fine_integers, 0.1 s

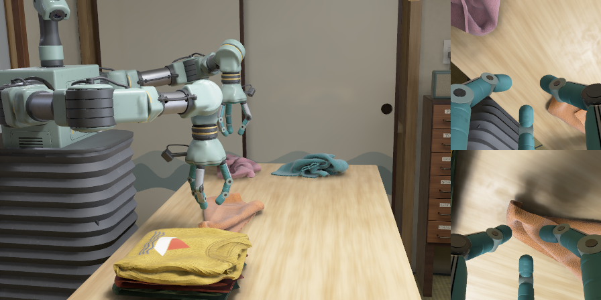R 510 -212 918, 0 0 -100, 10 99 0, 36, tips 0 -26 147, 22 13 147, -23 14 147. L 487 248 1006, 0 0 -100, 99 -11 0, 37, tips 0 26 146, 23 -13 147, -23 -13 147. Base. Camera 803 -1415 1290, -20 96 -20, 98 19 -3
51019,-21195,91806,1591,31329,5,3640,0,-2630,14659,2205,1311,14666,-2291,1362,14704,48652,24772,100621,23436,20911,-46,3730,0,2648,14639,2323,-1321,14682,-2337,-1299,14664,0,0,0

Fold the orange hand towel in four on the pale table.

50620,-18198,92769,-1146,31361,12,3612,0,-2687,14693,2186,1313,14668,-2282,1353,14709,49321,23518,99588,22456,21868,21,3756,0,2672,14646,2314,-1302,14649,-2393,-1324,14666,0,-5,3
